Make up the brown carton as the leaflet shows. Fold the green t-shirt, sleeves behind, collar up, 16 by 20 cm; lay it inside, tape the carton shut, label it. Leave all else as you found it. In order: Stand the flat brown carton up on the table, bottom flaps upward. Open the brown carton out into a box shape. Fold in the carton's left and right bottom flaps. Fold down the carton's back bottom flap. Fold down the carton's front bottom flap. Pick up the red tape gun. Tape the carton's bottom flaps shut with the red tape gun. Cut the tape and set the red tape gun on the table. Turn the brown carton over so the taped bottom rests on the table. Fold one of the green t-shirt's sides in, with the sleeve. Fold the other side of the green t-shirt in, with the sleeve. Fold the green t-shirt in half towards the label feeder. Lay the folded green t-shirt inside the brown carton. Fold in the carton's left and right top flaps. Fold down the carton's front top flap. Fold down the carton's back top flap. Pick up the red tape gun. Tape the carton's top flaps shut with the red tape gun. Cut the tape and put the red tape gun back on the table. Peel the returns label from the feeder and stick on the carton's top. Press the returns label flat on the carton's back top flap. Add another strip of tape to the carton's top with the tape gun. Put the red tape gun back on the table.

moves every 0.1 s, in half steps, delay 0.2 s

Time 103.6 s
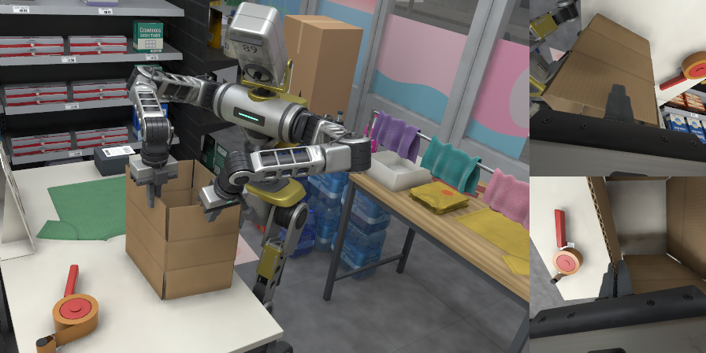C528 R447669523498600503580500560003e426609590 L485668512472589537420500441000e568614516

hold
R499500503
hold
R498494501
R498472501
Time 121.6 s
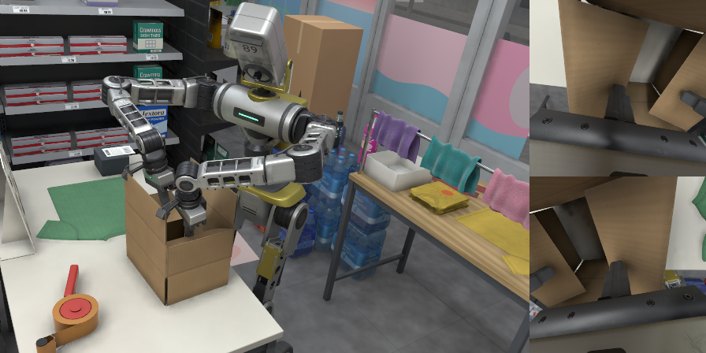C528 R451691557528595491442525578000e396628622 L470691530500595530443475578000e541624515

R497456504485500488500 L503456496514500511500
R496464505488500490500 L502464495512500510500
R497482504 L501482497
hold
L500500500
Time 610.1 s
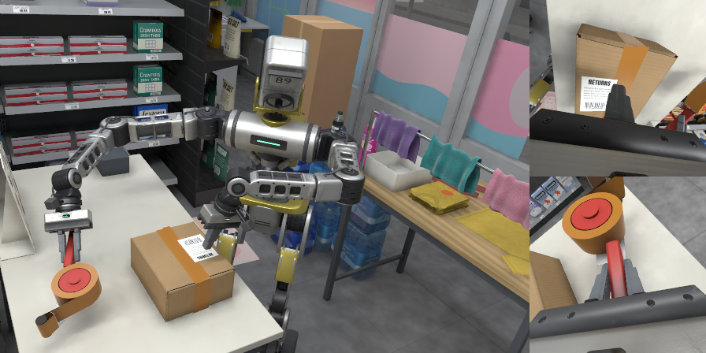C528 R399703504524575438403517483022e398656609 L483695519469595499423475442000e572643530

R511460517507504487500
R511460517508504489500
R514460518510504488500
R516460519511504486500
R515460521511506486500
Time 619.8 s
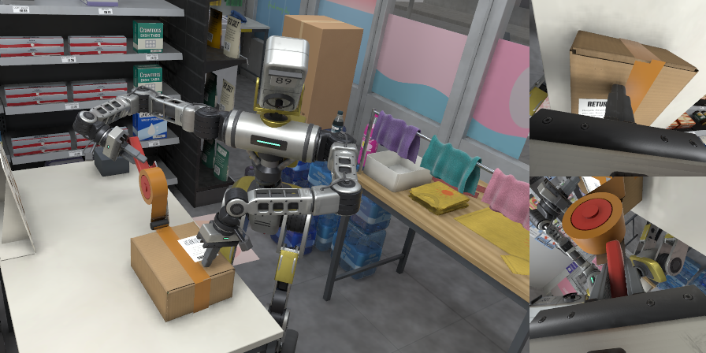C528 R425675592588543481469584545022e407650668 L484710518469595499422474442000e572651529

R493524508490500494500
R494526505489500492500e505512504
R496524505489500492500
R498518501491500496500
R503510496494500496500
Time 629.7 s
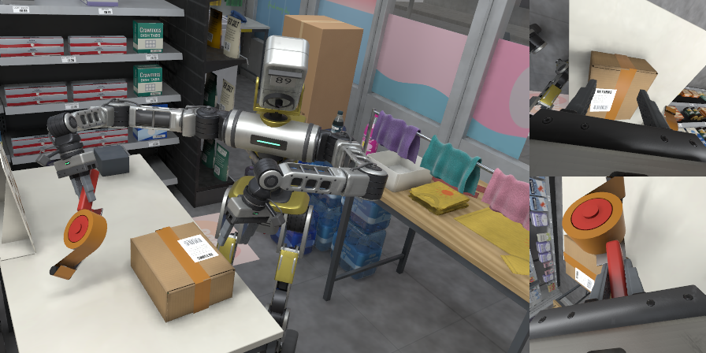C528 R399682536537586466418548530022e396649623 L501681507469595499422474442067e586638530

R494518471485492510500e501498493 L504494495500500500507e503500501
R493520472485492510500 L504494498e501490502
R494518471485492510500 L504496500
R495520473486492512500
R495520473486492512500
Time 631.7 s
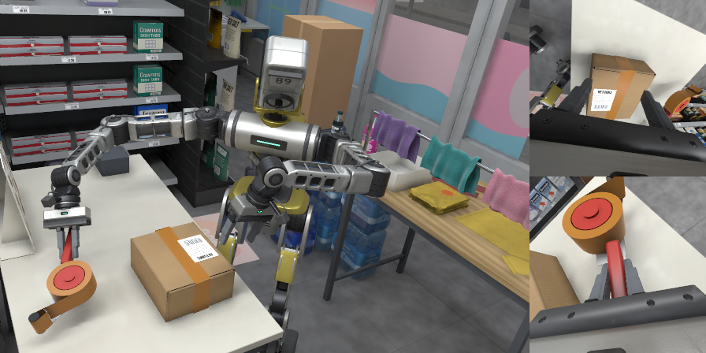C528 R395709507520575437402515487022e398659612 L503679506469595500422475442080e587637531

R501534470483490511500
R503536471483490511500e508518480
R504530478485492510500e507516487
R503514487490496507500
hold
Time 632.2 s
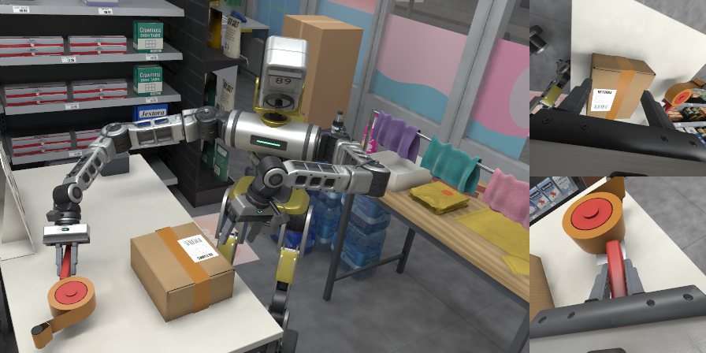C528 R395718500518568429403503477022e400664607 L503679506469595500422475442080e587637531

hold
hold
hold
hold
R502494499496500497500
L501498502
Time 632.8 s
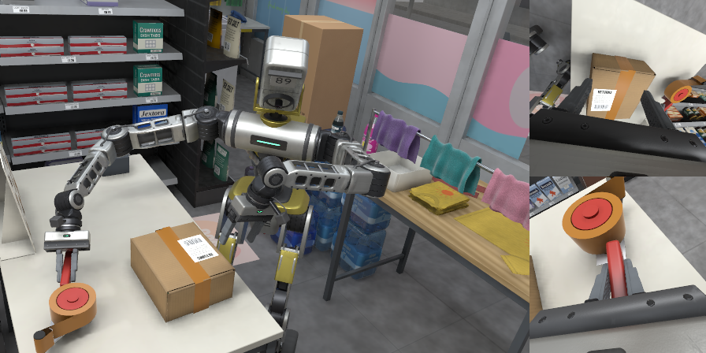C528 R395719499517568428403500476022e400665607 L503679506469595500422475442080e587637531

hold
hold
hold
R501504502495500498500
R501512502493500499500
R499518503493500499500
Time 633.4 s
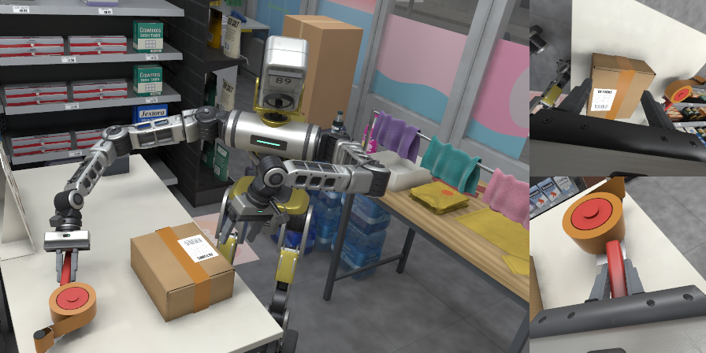C528 R396720499518566428403500476022e400665607 L503679506469595500422475442080e587637531

R499516503492500497500
R499516503
R499516503495500498500
R501516502492500497500
R501516502
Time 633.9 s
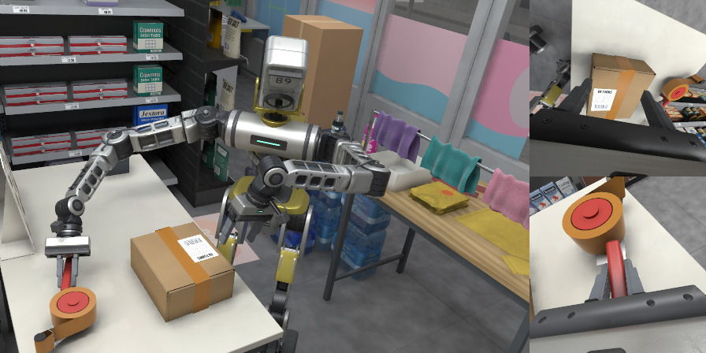C528 R395725499519564425403500476022e401669608 L503679506469595500422475442080e587637531

R501508502
hold
hold
R500496500
R502500499
R502502499
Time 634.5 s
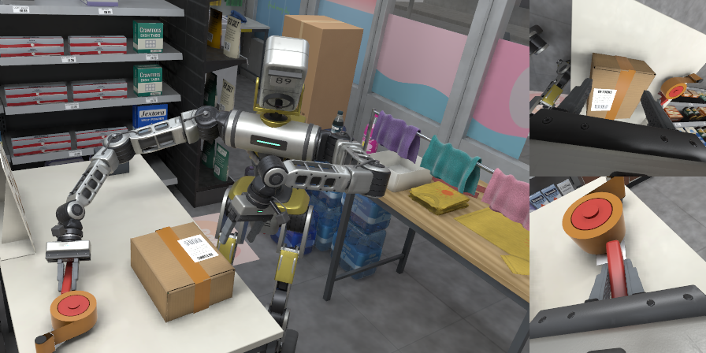C528 R395728500519562424403500476022e402671608 L503679506469595500422475442080e587637531

R502504499
R500504500495500498500
R503506501
R501506502497500499500
R502504499
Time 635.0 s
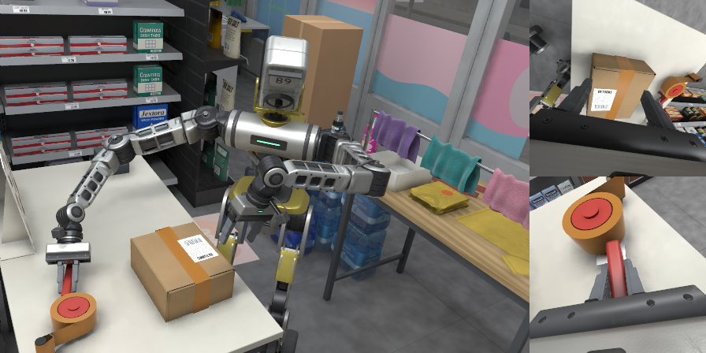C528 R395730499519561423403500476022e402672608 L503679506469595500422475442080e587637531

R502502499
hold
R500498500
hold
R501498502
R501498502497500499505
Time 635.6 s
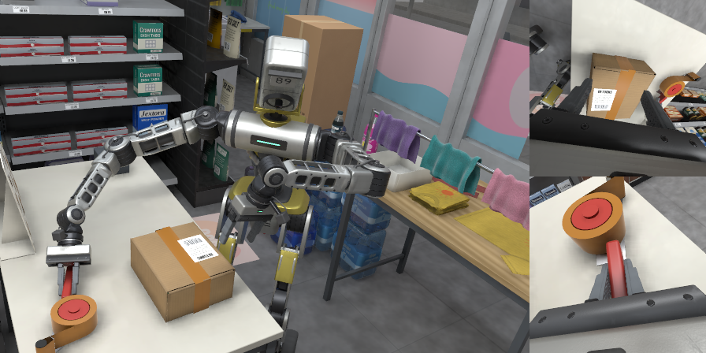C528 R395731499519561423403500476022e403673607 L503679506469595500422475442080e587637531

hold
R500500500502500499515
hold
R503502501500500500519
hold
R501498502
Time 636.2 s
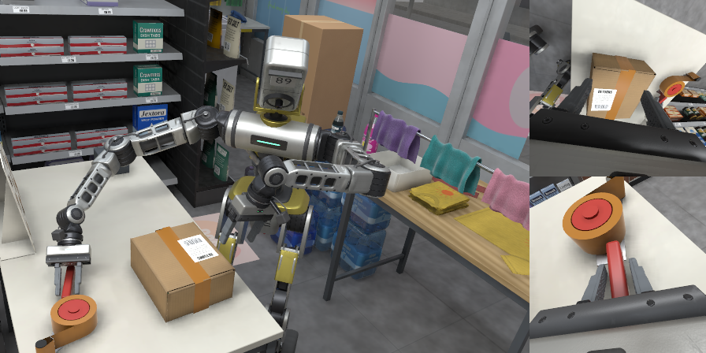C528 R395731499519562424403500476056e403673607 L503679506469595500422474442080e587637531

R499484503
R498468505
R498460505
R497460508500500500506
R500460513
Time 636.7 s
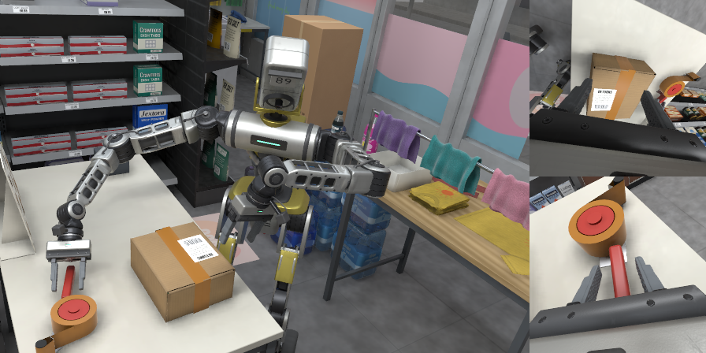C528 R395725500519562423403500476056e401670609 L503679506469595500422474442080e587637531

R503460519500500500505
R504458521
R503458523500498500504
R503460523e490472525
R504460525500500500505 L500500500500500500504
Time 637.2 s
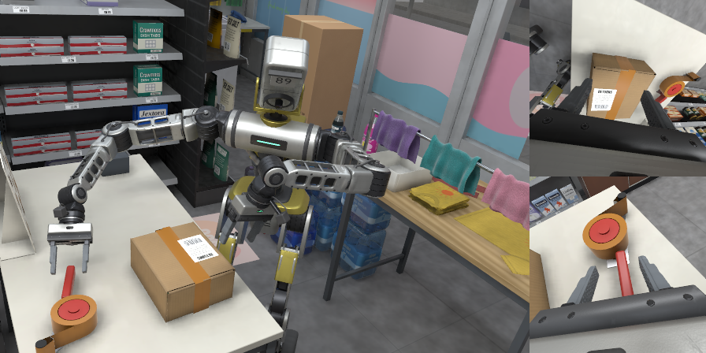C528 R395714505519562423403500476070e398663617 L503679506469595500422474442080e587637531

R508462546
R511466569500500500506 L500500500500500500505
R511466578
R512468579500498500506 L500500500500500500504
R512468579
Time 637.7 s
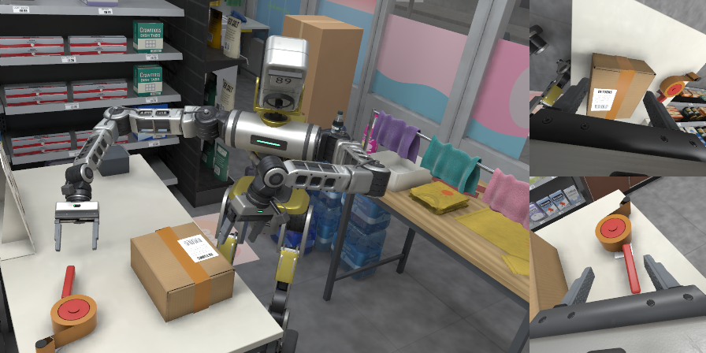C528 R397704520518561423403500477081e396654632 L503679506469595500422475442089e587637531

R512468577500500500506 L500500500500500500504
R512468577
R512468579501500497505 L500500500500500500504
R512468579e531468574
R511468578500498500506 L500500500500500500505
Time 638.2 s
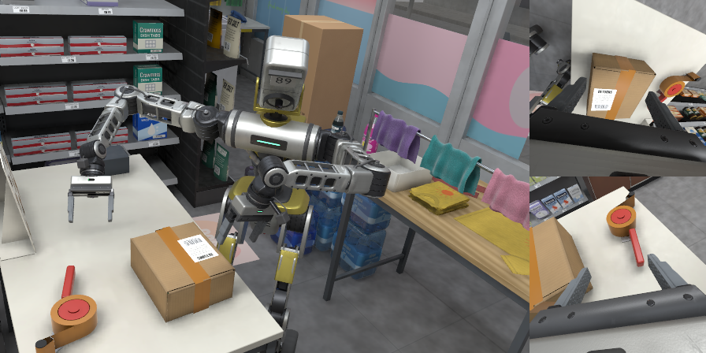C528 R400695542518562423403500477098e400642653 L503679506469595500422475442101e587637531

R512468577
R512468577500500500506 L500500500500500500504
R511468578
R511470573
R507482544
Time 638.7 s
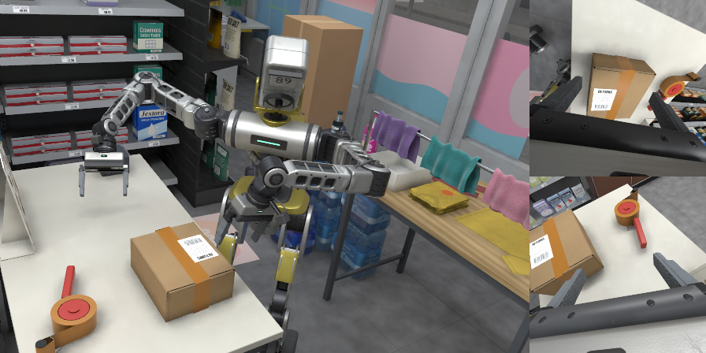C528 R403686564518561423403500477110e412636674 L503679506469595500422475442110e587637531

R503494514
hold
hold
hold
hold
R497502499
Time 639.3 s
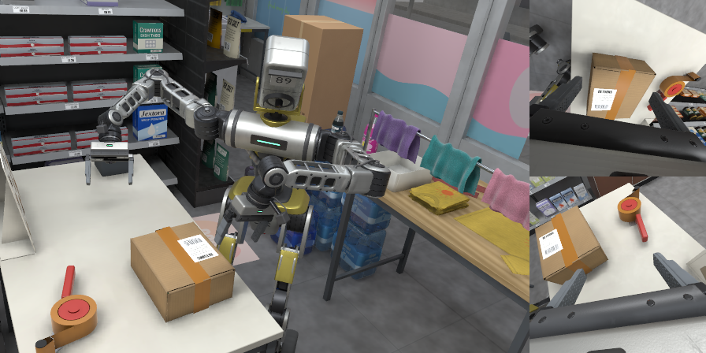C528 R404683570519561423403500476110e417636679 L503679506469595500422475442110e587637531

R497502499
hold
hold
hold
hold
hold
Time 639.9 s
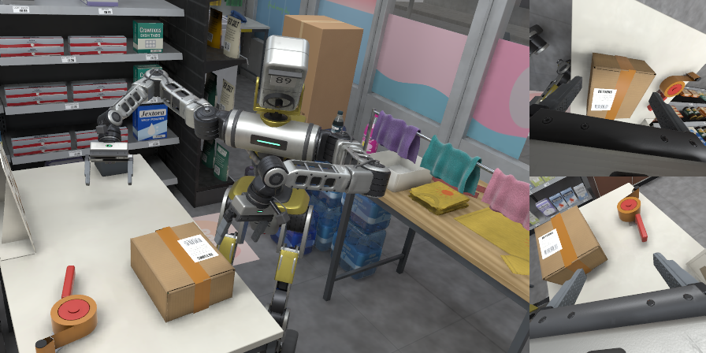C528 R404684570519561423403500476110e417636679 L503679506469595500422475442110e587637531

hold
hold
hold
hold
hold
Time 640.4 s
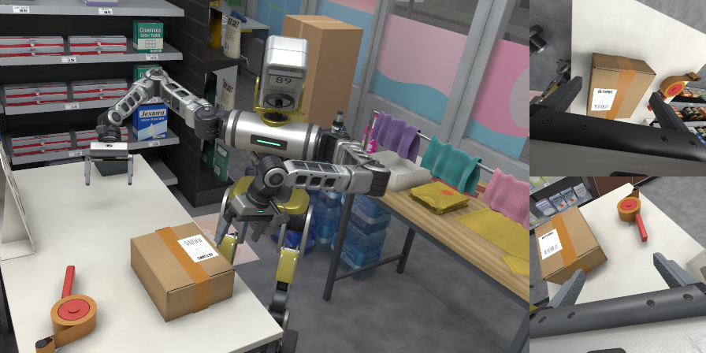C528 R404684569519561423403500476110e417636679 L503679506469595500422475442110e587637531

done
